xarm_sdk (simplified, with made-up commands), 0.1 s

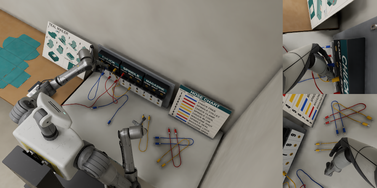R 514 -220 130, 48 69 -55, 18 -68 -71, 11, tips 16 31 122, 18 70 123, 7 47 80, -11 43 71. L 737 181 201, 54 -72 -44, 9 -47 88, 1, tips 18 -38 122, 21 -62 123, 7 -48 68, -11 -47 60. Base. Camera -206 -545 1715, 50 22 -84, 52 -85 8
right.set_servo_cartesian([513.6, -219.9, 130.0, -127.7, -26.8, -15.6])
right.set_gripper_position(92)
right.move_thumb(16.5, 31.1, 122.2)
right.move_index(18.0, 70.3, 123.2)
right.move_middle(6.6, 46.9, 80.0)
right.move_ring(-10.7, 43.2, 71.2)
left.set_servo_cartesian([737.0, 181.0, 200.8, 116.8, -10.8, 31.3])
left.set_gripper_position(6)
left.move_thumb(17.7, -38.0, 121.6)
left.move_index(20.7, -61.6, 123.5)
left.move_middle(7.3, -48.4, 67.8)
left.move_ring(-10.7, -46.6, 60.4)
base.move(0.0, 0.0, 0.0)

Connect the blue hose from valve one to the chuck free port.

right.set_servo_cartesian([513.6, -220.0, 130.0, -127.6, -26.8, -15.6])
right.set_gripper_position(91)
right.move_thumb(16.3, 31.1, 122.2)
right.move_index(18.1, 70.2, 123.2)
right.move_middle(6.5, 47.1, 80.3)
right.move_ring(-10.7, 43.5, 70.6)
left.set_servo_cartesian([741.6, 180.3, 201.9, 116.8, -10.9, 31.4])
left.set_gripper_position(1)
left.move_thumb(17.6, -51.7, 115.9)
left.move_index(21.9, -47.8, 116.4)
left.move_middle(7.3, -47.6, 68.3)
left.move_ring(-10.7, -45.9, 60.8)
